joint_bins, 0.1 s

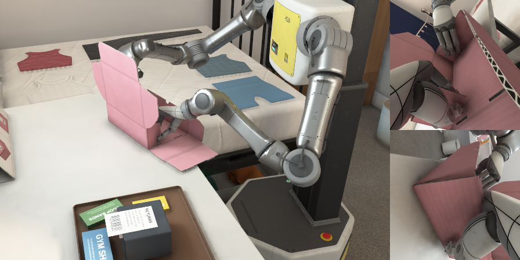R joints 40 28 -27 96 78 -67 -88, 699 -55 805, 57 35 -74, -46 89 6, 12, tips 16 36 133, 24 64 134, 6 64 134, -11 65 131. L joints 20 37 -35 127 20 -62 1, 600 148 804, 46 5 -88, -57 78 -25, 0, tips 18 -49 132, 24 -61 136, 6 -60 136, -11 -60 131. Torso joints 628. Base. Camera 780 1400 1578, -20 -84 -51, -97 23 1

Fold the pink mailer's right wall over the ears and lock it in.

128 128 130 125 132 127 126 1 128 128 128 128 128 128 128 128 128 128 128 128 128 128 128 128 128 128 128 0 128 128 128 128 129 127 128 128 128 128 128 128 128 128 128 128
